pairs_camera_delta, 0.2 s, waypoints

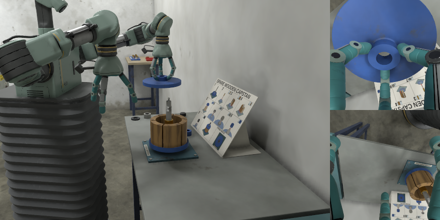R -178 -27 990, 0 95 30, 12 -30 95, 142, tips 0 -82 147, 71 41 147, -71 41 147. L -13 -156 1411, 0 95 30, -17 -30 94, 45, tips 0 30 146, 28 -16 146, -26 -15 146. Base. Camera 599, 0 -95 -30

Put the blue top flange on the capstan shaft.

R: position x=+0 y=+0 z=+0 | L: position x=+18 y=+26 z=-64 rotation rx=-0.2 ry=+0.1 rz=-0.3 grip=-15 thumb thumb_x=+0 thumb_y=-24 thumb_z=-10 index index_x=-31 index_y=+18 index_z=-17 middle middle_x=+30 middle_y=+17 middle_z=-18 | base forward=+0 left=+0 turn_left=+0.0
